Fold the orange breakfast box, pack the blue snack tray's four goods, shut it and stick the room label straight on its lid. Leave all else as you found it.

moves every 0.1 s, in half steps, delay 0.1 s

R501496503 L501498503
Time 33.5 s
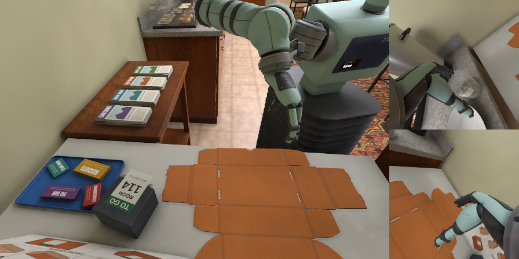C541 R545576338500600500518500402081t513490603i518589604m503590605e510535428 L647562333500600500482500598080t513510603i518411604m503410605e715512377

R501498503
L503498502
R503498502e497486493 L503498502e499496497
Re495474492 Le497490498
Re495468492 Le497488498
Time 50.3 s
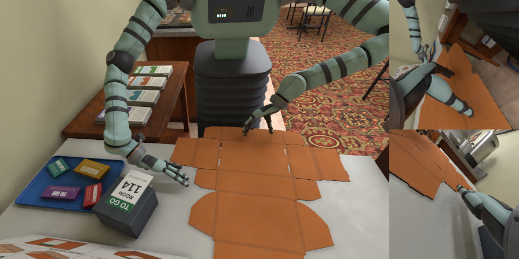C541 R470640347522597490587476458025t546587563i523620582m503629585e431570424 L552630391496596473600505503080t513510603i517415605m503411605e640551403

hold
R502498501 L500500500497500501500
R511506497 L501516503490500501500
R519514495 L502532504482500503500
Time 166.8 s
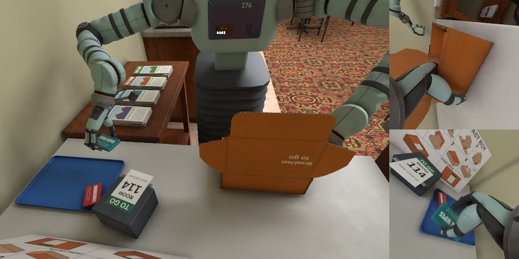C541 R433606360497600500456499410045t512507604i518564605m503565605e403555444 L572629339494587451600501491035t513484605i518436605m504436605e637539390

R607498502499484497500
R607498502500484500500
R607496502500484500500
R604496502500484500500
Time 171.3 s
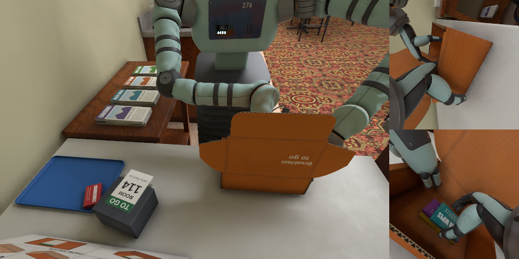C541 R544625350498600499489499401058t513504604i518574605m503574605e476580399 L572629339494587451600501491035t513484605i518436605m504436605e637539390

hold
R498478503
R496436502
R485410505500502500500e490480485
R460418511500508500500e476488490
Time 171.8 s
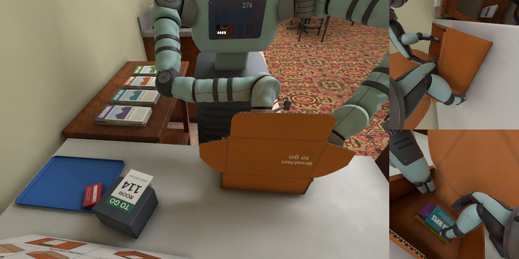C541 R543614350498600499488499401057t513504604i518574605m503574605e475578397 L572629339494587451600501491035t513484605i518436605m504436605e637539390

R436442517500516500500e465504504
R417470522502526501500e455520520
R403488525501530503500e448530527
R396498526501528503500e442532535
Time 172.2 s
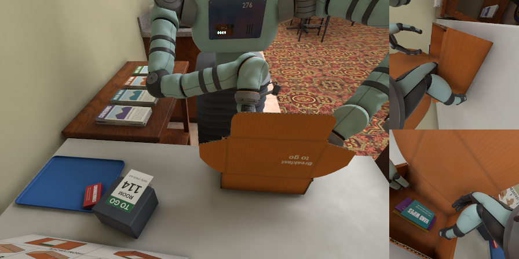C541 R526606354498600499472499404057t513504604i518574605m503574605e465582401 L572629339494587451600501491035t513484605i518436605m504436605e637539390

R392500521501526503500e438526537
R391498513501526503500e436516536
R391498506502526501500e435508533
R392498497502528501500
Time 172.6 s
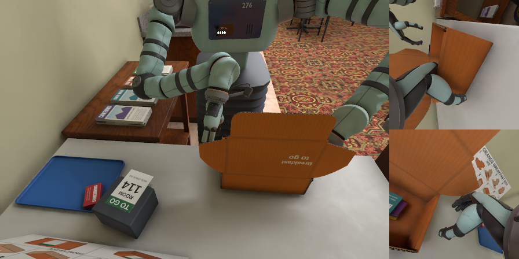C541 R503606357498600500454499411057t513504604i518574605m503574605e450586409 L572629339494587451600501491035t513484605i518436605m504436605e638539390

R394500489501530503500
R399500481499534502500
R401498475500534500500
R400496472502530501500
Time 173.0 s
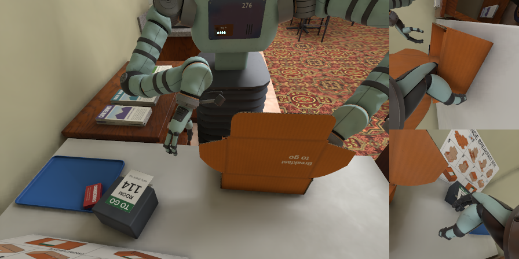C541 R480606352499600501434499425057t513504604i518574605m503574605e440585414 L572629339494587451600501491035t513484605i518436605m504436605e637539390

R398496471501528503500
R397496470499528502500e459472506
R395496469499526502500e462470505
R398496468499526502500e470472503
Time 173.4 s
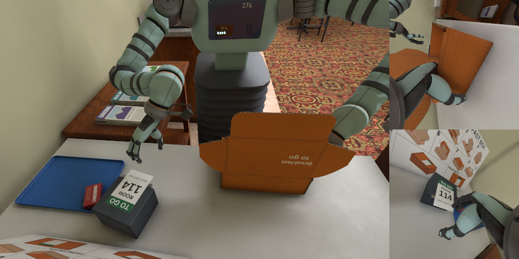C541 R457606345498600502420500440057t513504604i518574605m503574605e431579416 L572629339494587451600501491035t513484605i518436605m504436605e638539390

R399496469499526502500
R398496471497526501500
R403494471497528501500
R413496473499530502500
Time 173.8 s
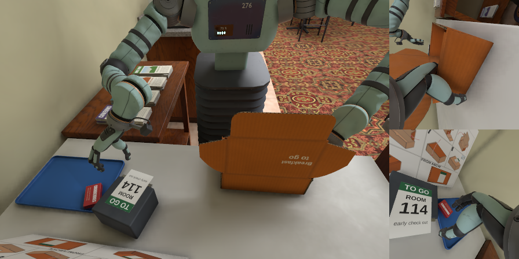C541 R435606338499600502409499458057t513504604i518574605m503574605e427573415 L572629339494587451600501491035t513484605i518436605m504436605e638539390

R420508477499528502500
R425530478499518502500
R439556481499510502500
R467582492
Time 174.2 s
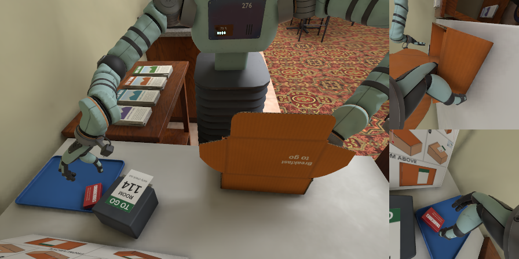C541 R418613333499600503404500472057t513504604i518574605m503574605e428571412 L572629339494587451600501491035t513484605i518436605m504436605e638539390

R491582499
R502546501497498501500
hold
hold
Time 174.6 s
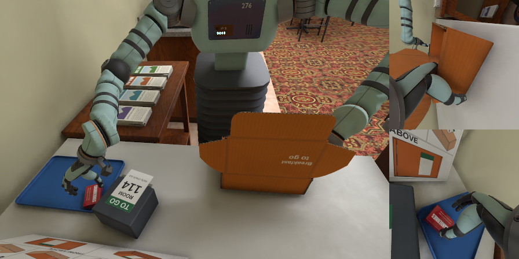C541 R417624332498600502404499472057t513504604i518574605m503574605e430574413 L572629339494587451600501491035t513484605i518436605m504436605e638539390

hold
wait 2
R503498502
R505496503
hold
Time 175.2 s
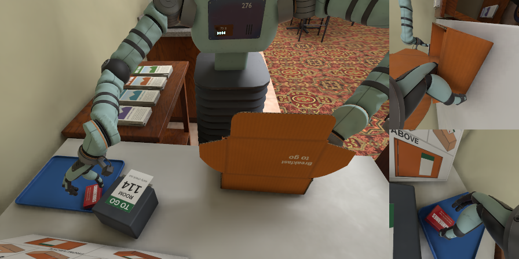C541 R417624332498600502404499472057t513504604i518574605m503574605e430574413 L572629339494587451600501491035t513484605i518436605m504436605e638539390

hold
R500522504
R500544504
R501540503
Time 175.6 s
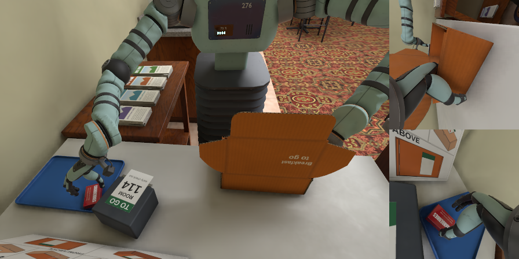C541 R417628332498600502404499472057t513504604i518574605m503574605e431575413 L572629339494587451600501491035t513484605i518436605m504436605e638539390

R501526503e509500494
R501512503
hold
hold
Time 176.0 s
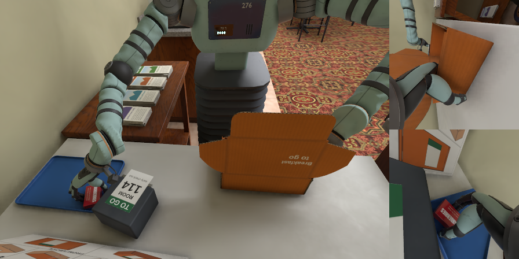C541 R417633332499600502404499472057t513504604i518574605m503574605e432575412 L572629339494587451600501491035t513484605i518436605m504436605e638539390

hold
Rt499504500i500497500m500497500
Rt500509500i500491500m500492500
Rt500504500i500495500m500494500
Rt500509500i500496500m500498500
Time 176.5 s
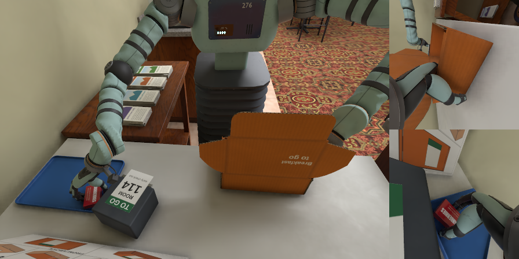C541 R418633332499600502404499472049t513507604i518568605m503568605e432575412 L572629339494587451600501491035t513484605i518436605m504436605e637539390

Rt501516499i499493500m500497500
Rt501520498i499490499m500496499
Rt501518498i500490499m500495499
Rt501517497i500488498m500494499
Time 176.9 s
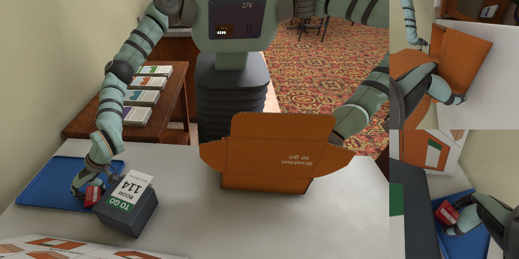C541 R418633332499600502404499472041t513513604i517566605m503567605e432575412 L572629339494587451600501491035t513484605i518436605m504436605e637539390

hold
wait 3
R498496503
R498464503
R501426503
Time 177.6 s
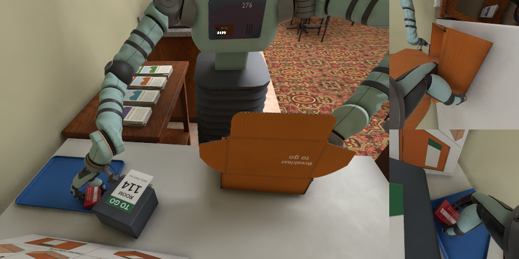C541 R417632332499600502404499472040t513513604i518565605m503566605e431575413 L572629339494587451600501491035t513484605i518436605m504436605e637539390

R503408502
R507406504
R524416510500496500500e488482497
R543430517500490500500e490490501
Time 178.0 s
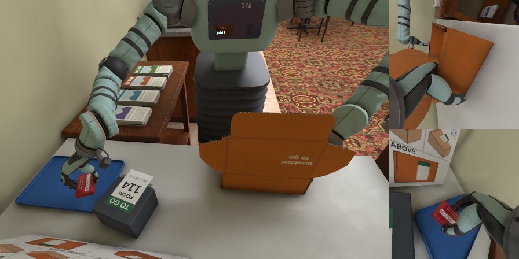C541 R419613333498600501404499472040t513513604i518565605m503566605e427571414 L572629339494587451600501491035t513484605i518436605m504436605e638539390

R553456521502480501500e492500509
R556480523502468501500
R568492527501464498500
R582496531501464498500
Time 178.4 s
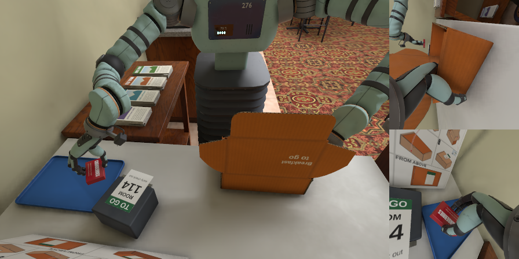C541 R430606337497600501411498455040t513513604i518565605m503566605e424572418 L572629339494587451600501491035t513484605i518436605m504436605e638539390

R590498533501462498500
R591498532501462498500
R591498532503462499500
R590498533503462499500
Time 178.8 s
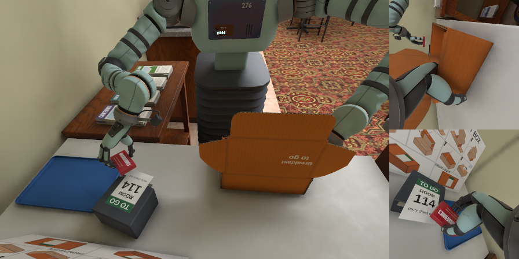C541 R449606344497600500427498432040t513513604i518565605m503566605e425576420 L572629339494587451600501491035t513484605i518436605m504436605e637539390

R590498533501462498500e508508498
R590496533501462498500
R590496533500462500500
R588498532500462500500
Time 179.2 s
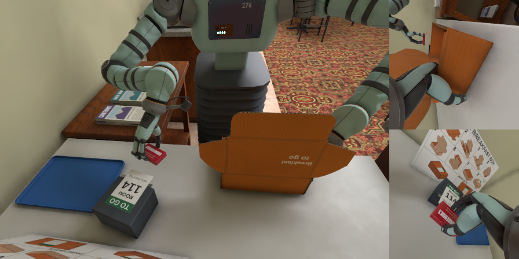C541 R469606351497600500450499414040t513513604i518565605m503566605e427578419 L572629339494587451600501491035t513484605i518436605m504436605e637539390

R578498529501462498500
R570496524501462498500
R567496520501464498500
R572498516501468498500
